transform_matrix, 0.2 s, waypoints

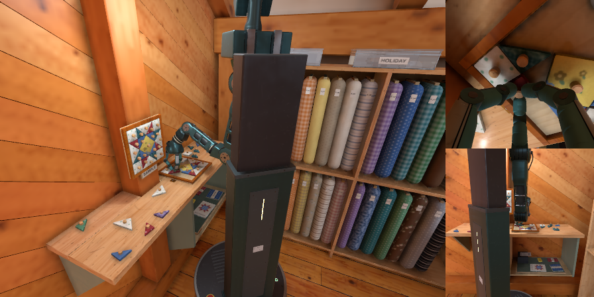R 306 304 38, -12 12 -98, -29 -95 -9, 8, tips 0 -13 152, 10 6 151, -11 6 152. Base. Camera -746 324 635, 87 -25 -42, -27 -96 1
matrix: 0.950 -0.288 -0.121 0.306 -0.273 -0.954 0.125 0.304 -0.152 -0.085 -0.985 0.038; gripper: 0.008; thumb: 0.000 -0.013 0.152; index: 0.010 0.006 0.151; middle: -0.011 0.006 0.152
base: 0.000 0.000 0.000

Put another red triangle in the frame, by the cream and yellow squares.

matrix: 0.950 -0.287 -0.120 0.306 -0.272 -0.954 0.125 0.304 -0.150 -0.086 -0.985 0.034; gripper: 0.000; thumb: 0.000 -0.005 0.148; index: 0.001 0.001 0.146; middle: 0.001 -0.001 0.145
